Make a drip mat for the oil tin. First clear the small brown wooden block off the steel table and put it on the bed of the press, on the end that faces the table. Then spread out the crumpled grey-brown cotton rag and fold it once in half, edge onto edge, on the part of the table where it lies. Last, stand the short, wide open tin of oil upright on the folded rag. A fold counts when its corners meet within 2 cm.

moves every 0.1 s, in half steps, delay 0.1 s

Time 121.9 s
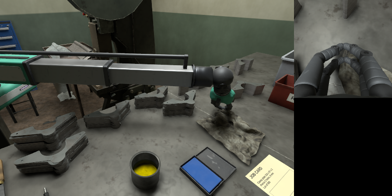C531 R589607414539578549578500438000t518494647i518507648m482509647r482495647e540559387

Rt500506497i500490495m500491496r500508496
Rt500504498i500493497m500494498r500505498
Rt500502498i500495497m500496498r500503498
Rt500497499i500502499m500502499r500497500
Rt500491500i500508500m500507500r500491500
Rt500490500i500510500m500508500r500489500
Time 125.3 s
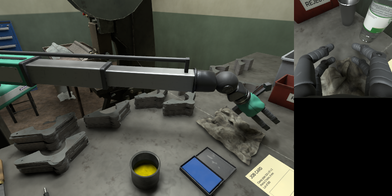C531 R611598375577564502502501400039t518472646i518528647m482528646r482472646e539558378

hold
R503510499499496506500t500504500i500496500m500496500r500504500
R504518500498494511500
R507526500500490516500t500501500i500499500m500499500r500501500
R507532500498488522500t500505499i500490498m500491498r500509498
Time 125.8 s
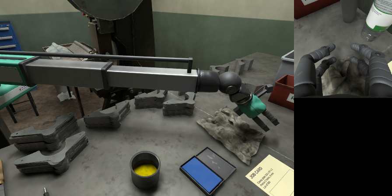C531 R612601375572570505507500400033t518476646i518525647m482525646r482475646e543558376

R507536500497488524500t500501500i500499500m500498500r500501500
R506532501497488524500t500505499i500491498m500492498r500508498
R504522500498492518500t500498501i500503501m500502501r500498501
R503514499499496509500t500498501m500503501
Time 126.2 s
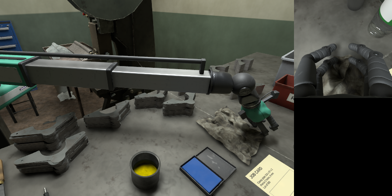C531 R613608375559580509515500401024t518479646i518519645m482519645r482480645e552558374

R500506500500498504500
R500502500499498502500r500498501
hold
Rm500502501r500498501
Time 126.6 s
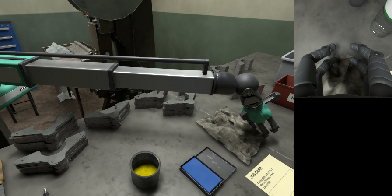C531 R613609375557581509516500401031t518476647i518523647m482523646r482478646e553559374

Rt500504500i500496500m500498501r500503501
Rt500505500i500495500m500496501r500504501
Rt500505500i500495500r500504500
Rt500505500i500495500m500494500r500506500
Rt500505500i500495500m500494500r500506500
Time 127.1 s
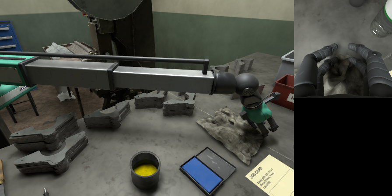C531 R613609375557581509516500401019t518482647i518518647m482520647r482481647e553559374

Rt500505500i500495500m500494500r500505500
Rt500505500i500495500m500494500r500506500
Rt500505500i500495500m500494500r500506500
Rt500505500i500495500m500494500r500506500
